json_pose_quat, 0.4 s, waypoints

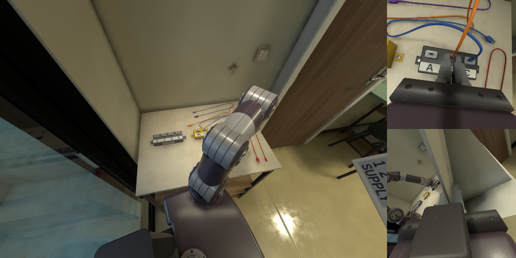R 467 -267 335, 43 88 -22, 72 -48 -49, 7. L 386 504 66, 11 68 -73, 99 -17 0, 10. Base. Head 70 52. Camera -34 68 735, 21 58 -79, 94 -34 0
{"right": {"position": [0.467, -0.267, 0.335], "rotation": [0.458, -0.748, -0.224, -0.426], "gripper": 0.007}, "left": {"position": [0.386, 0.504, 0.066], "rotation": [0.241, -0.710, -0.599, -0.281], "gripper": 0.010}, "base": [0.000, 0.000, 0.000], "head": [1.221, 0.907]}

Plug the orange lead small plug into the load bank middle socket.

{"right": {"position": [0.467, -0.266, 0.336], "rotation": [0.461, -0.743, -0.224, -0.430], "gripper": 0.000}, "left": {"position": [0.386, 0.505, 0.056], "rotation": [0.237, -0.713, -0.600, -0.276], "gripper": 0.000}, "head": [1.219, 0.908]}
